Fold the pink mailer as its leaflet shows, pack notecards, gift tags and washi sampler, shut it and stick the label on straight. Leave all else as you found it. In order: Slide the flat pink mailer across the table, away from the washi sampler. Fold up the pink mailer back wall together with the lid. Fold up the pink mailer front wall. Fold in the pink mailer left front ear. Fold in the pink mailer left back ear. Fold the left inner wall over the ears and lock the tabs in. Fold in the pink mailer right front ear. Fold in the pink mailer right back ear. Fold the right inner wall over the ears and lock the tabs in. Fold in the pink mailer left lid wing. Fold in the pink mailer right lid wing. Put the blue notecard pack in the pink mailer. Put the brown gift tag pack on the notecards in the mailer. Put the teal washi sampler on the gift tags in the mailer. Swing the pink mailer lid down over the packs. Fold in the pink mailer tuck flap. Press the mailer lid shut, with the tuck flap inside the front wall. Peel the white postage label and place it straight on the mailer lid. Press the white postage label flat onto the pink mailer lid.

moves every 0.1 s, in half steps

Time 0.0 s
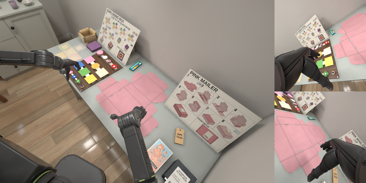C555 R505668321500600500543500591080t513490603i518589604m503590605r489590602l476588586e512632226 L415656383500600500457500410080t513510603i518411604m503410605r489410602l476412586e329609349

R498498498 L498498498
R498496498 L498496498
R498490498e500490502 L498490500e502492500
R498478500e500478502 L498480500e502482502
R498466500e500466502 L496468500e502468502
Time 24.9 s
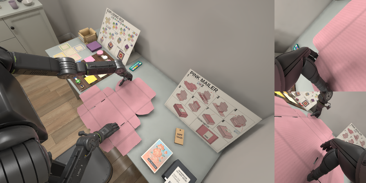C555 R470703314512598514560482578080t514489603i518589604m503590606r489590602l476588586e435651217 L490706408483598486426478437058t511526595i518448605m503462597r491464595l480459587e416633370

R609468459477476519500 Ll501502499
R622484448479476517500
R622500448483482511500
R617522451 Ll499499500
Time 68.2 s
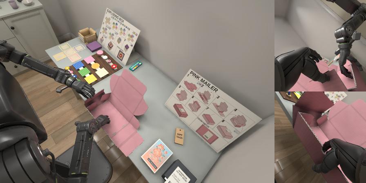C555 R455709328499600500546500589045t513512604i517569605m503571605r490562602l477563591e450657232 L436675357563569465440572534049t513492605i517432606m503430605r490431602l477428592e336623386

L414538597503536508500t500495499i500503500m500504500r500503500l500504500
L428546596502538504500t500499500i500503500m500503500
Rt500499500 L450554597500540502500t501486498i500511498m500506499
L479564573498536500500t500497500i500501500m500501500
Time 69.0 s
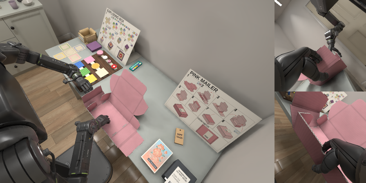C555 R455709328499600500546500589045t513511604i517569605m503570605r490562602l477563591e450657232 L430693371549569447452572550040t513487605i517434606m503434605r490433602l477431592e350628389

L564502432507506514500
L560496438511506519500
L554494445513506521500i500499500
L545496451511504517500
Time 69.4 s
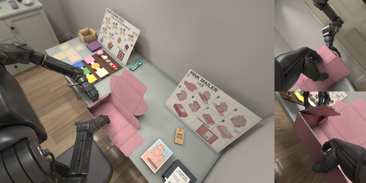C555 R455709328499600500546500589045t513511604i517569605m503570605r490562602l477563591e449657232 L439693361539577450447564556040t513487605i517434606m503435605r490433602l477431592e355629390

L539500458509502513500
L530506468507502508500m500498501
L519514479508500506500
L506520492508500506500m500497502
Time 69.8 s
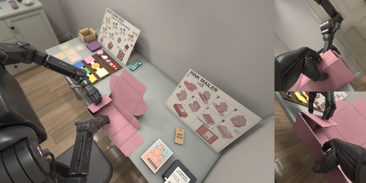C555 R455709328500600500546500589045t513511604i517569605m503570605r490562602l477563591e449657232 L443694356535581453445559559040t513488605i517434606m504436604r490433602l477431592e358629391

L494520506
L485518515504500504500m500497502
L481516521m500499502
L479514523m500503501
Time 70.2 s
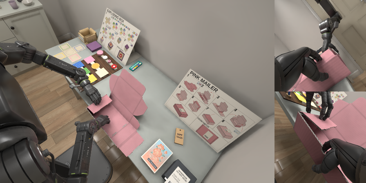C555 R455709328499600500546500589045t513511604i517569605m503570605r490562602l477563591e449657232 L441695358534582454444557560047t513488605i518431606m503424606r489432602l477431592e358629391

L476512525i500502500m500508500r500501500
L474512526i500504499m500512499
L474512526m500514499r500503500
L476514527i500505499m500516498
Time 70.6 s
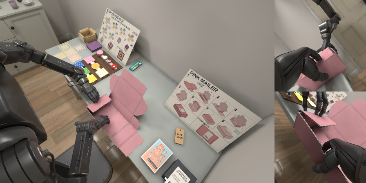C555 R455709328499600500546500589045t513511604i517569605m503570605r490562602l477563591e450657232 L437696362535582454444558560047t513488605i518432605m503424607r489432602l477431592e356628391

L476516525m500517498r500503500
L481516521i500504500m500519497
Lm500522496
L496514506m500522496
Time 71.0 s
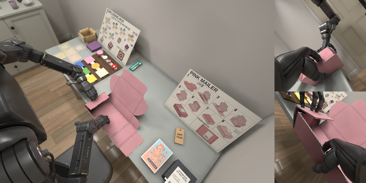C555 R455709328500600500546500589045t513511604i517569605m503570605r490562602l477563591e450657232 L434696366535581453445558560042t513488605i518437605m503429605r489434602l477431592e354627392

Li500501501m500521496
Li500498501m500518496r500499500
Lm500514498
Li500496501
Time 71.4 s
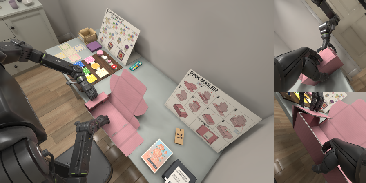C555 R455709328500600500546500589045t513511604i517569605m503570605r490562602l477563591e450657232 L434696366535582454444558560035t513488605i518437605m503443602r489434602l477431592e354627392

Li500496501m500505501
Li500495501m500502501
Li500494501m500500502
L502512496502500504500m500498503
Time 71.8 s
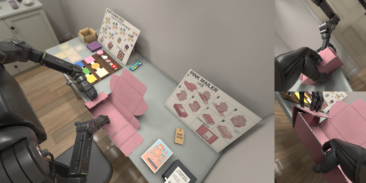C555 R455709328500600500546500589045t513511604i517569605m503570605r490562602l477563591e450657232 L434696366535582454444557560036t513487605i518434606m503443602r489434602l477431592e354627392

L504512494i500496500m500496503
L509514491m500494504
L513514485i500501500m500492505
L515514483i500502500m500491505
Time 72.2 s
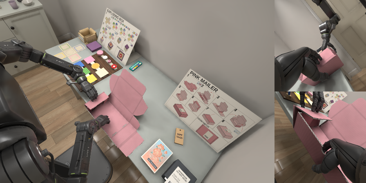C555 R455709328500600500546500589045t513511604i517569605m503570605r490562602l477563591e450657232 L435696365535582454444557560040t513487605i518432606m503438603r489434602l477431592e354627392

L515516481m500492506
L515516483m500496504
Rt500498500i501500500m500500501r500509500l500509500 L515514483i500501499
Rt500497500 L513514485i500503499m501505501
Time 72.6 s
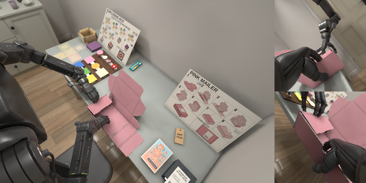C555 R455709328499600500546500589046t513511604i517570605m503570605r490566602l477567592e450657232 L437697362534582454444557560046t513488605i518430606m503426607r489431602l477431592e356628391

Ri501501500m500500501 L511514487i500504499m500507500
R502500500500500500500 L498500504500500500500i500505500m500508500
Lm500509499
Rm501499501 Li500504500m500510498
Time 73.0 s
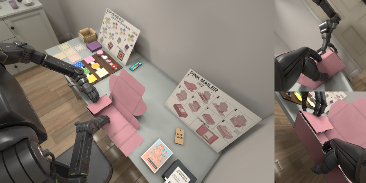C555 R455709328500600501546499589048t513509604i518570605m503569605r490571602l477572591e449657232 L438697363535581453445558559043t513488605i518434605m504429607r489433602l477431592e356628391

Lm500510498
Li500502500m500510498
Rm500501501
Lm499509498
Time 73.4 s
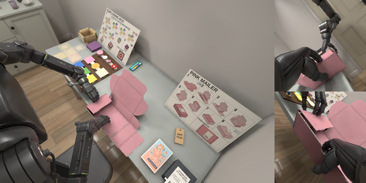C555 R455709328500600500546500589048t513508604i518570605m504569605r490571602l477572591e449657232 L438696363535581453445558560041t513488605i518436605m504432606r489433602l477431592e356628391

R498508496498500502500 L498510498502500504500m499509498
R497520490494498504500m500502500 L496514498504500504500i499499500m499510498
R495528486492498505500 L496518496504500506500
Ri499499500m500501501 L501518492i500499500
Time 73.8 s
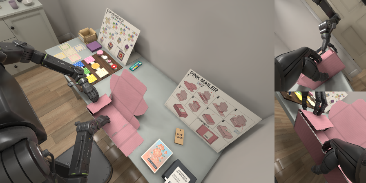C555 R455709327499600499546501589051t513508604i518572605m503572604r490571602l477572591e450657232 L437697362534582454444557560043t513488605i517434605m503430605r489433602l477431592e356628391

R499522490 L507518488m500512498
R500522494m500498502 L509518489i501500500m501513498
Ri500495501 L507516490m501514498
Rm500497502 L505516492m501515498
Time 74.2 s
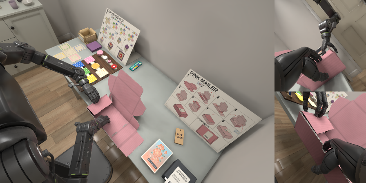C555 R455709327499600500545501589051t513508604i518572605m503572604r490571602l477572591e450657232 L438697361534582454444557560043t513488605i517433605m503430605r489433602l477431592e357629391

Ri499495501 Lm501516498
Ri499495501m500497502
Ri500494501m500497503 Li500501501m501516499
Ri500494501
Lm501517499
Rm500497502
Ri500494500 Lm501517498
R499522492 L496508498502502504500m501518498
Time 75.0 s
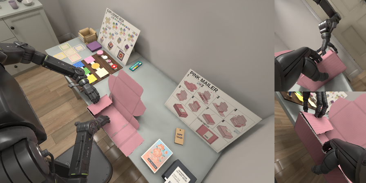C555 R455709327499600500546500589049t513508604i518571606m503571605r490571602l477572591e450657232 L439697361535581454444558560042t513488605i518434606m503432605r490433602l477431592e357629391

R499520490i500494499 L492500503
L485490511500502502500
R499520490 L479486519500500500500
Rm500497502 L475490522m501513497
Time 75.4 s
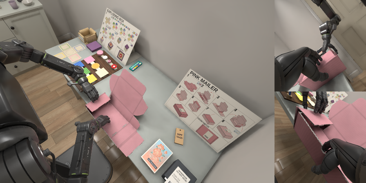C555 R455709327499600499545501589047t513508604i518566605m503571605r490571602l477572591e450657232 L436695363535581453445558560035t513488605i518434606m504446604r489433602l477431592e355627392

L472498526i500499499m501506498
Ri499500500 L470508530m501500500
Rm500496502 L472514530m500491502
Ri500501500 L479512523m499487502
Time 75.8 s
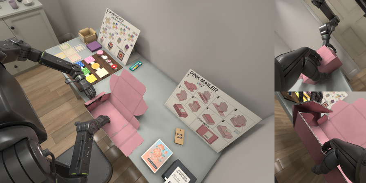C555 R455709327499600499545501589047t513508604i517566605m503571605r490571602l477572591e450657232 L431696368535581453445558560036t513487605i518433605m504444604r489433602l477431592e352626392

Ri500502500 Li500501500m499487502
Rt500501501
Ri500503501m500495502
Ri500503501 Li500501501
Ri501504500
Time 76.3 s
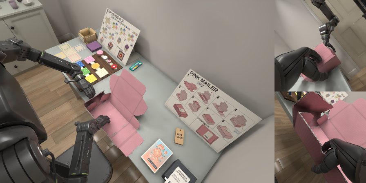C555 R455709327499600499545501589048t513509605i517567606m503571605r490571602l477572591e450657232 L430696369535581453445558560041t513487605i518434605m504434605r489433602l477431592e352625392

hold
Ri501504500m500494502 L502502498
Ri500503500 L500508500
Rt500500499m500494502 L498514502i500499500
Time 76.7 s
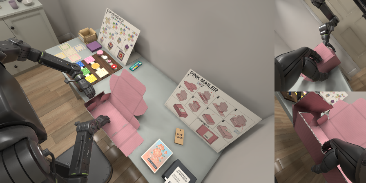C555 R455709327499600499545501589049t513509605i518571605m503571605r490571602l477572591e450657232 L430697369535581453445558560041t513488605i518435606m504434605r489433602l477431592e352626392

L496518504
L496518504
Ri500499500m500493502 L498516502
L502514498i500500499
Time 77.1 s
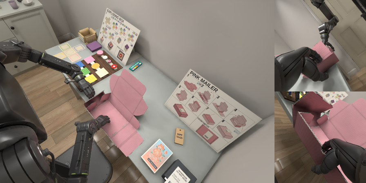C555 R455709327499600499545501589049t513509604i518572605m503571605r490571602l477572591e450657232 L429699371535581453445559559042t513488605i518432606m504434605r489433602l477431592e352627391

L508510493
L513508485i500501500
Rt500499500i500499500 L519508481i500501500
L521510477m500498502
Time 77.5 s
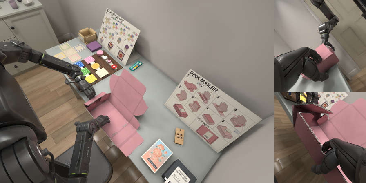C555 R455709327499600499545501589049t513509604i518571605m503571605r490571602l477572591e450657232 L430699369536580453445559559040t513488605i518434605m504435603r490434602l477431592e353627391

Ri500499500 L524512473m499497502
Rm500492501 L526514472i500500501r500499500
L526516472m499497504
Rt500500501 L526518472502502506500i500502501
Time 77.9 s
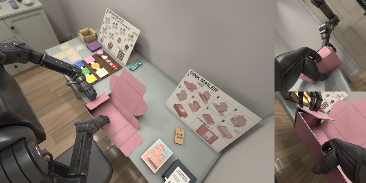C555 R454709327500600499545501589050t513508604i518570605m503572605r490571602l477572591e450657232 L433698366537580453446560559045t513488605i518429606m504430603r489431602l477431592e354628391

Rm501491501 L526518472m499500505
Rt500501501 L524518473i500507500m499503505r500503500
L521514477m500510502r500501500
Rm501490501 L521514477i500500499m499512502
